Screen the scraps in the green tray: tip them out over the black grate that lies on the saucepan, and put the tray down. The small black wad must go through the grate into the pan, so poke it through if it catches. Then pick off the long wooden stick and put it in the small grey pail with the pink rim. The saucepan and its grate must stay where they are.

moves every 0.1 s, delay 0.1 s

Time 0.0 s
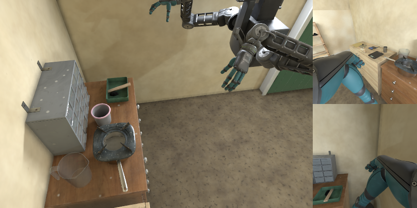C550 R505649561457575450410469530096t515488623i521606624m504606625r487607622e565693632 L576649413451587495517515598096t515512623i521394624m504394625r487393622e687637411

hold
R500497500 L500497500
R500491500e500491500 L500490500e500491500
R500482500e500482500 L500482500e500482500
R500476500e500477500 L500477500e500477500
R500474500e499476499 L500475500e499477500
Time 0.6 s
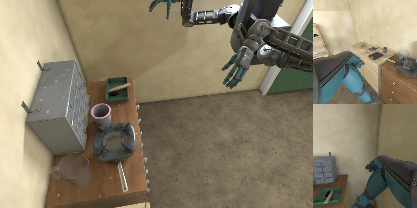C550 R505644561457575450410469530096t515488623i521606624m504606625r487607622e565689632 L576644413451587495517515598096t515512623i521394624m504394625r487393622e687633411

R500476500e499476499 L500475500e499477500
R500479500e500479500 L500479500e500478500
R500485500e502483502 L500485500e501480500
R500493500
hold
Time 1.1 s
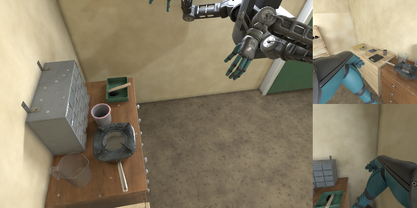C550 R505633561457575450410469530096t515488623i521606624m504606625r487607622e564677632 L576633413451587495517515598096t515512623i521394624m504394625r487393622e687621411

hold
hold
hold
hold
B505500504
B514500512
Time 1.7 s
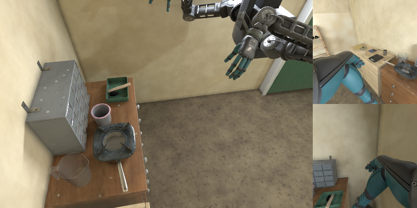C550 R505633561457575450410469530096t515488623i521606624m504606625r487607622e565677632 L576633413451587495517515598096t515512623i521394624m504394625r487393622e687620411

B524500521
B534500529
B542499536
B550497543
B556495548
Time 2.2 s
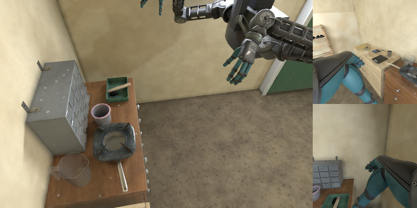C550 R491633546462575447408469522096t515488623i521606624m504606625r487607622e543677621 L574633404452587491508515599096t515512623i521394624m504394625r487393622e685620412

B560493553
B563490556
B564487559
B564484560
B562482559
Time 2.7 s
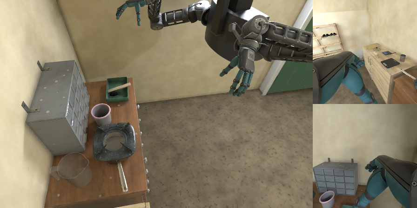C550 R460633510473575440405469503096t515488623i521606624m504606625r487607622e497677595 L570633388454587482488515598096t515512623i521394624m504394625r487393622e677620418

B559480557
B553479554
B547479550
B541480545
B534482539
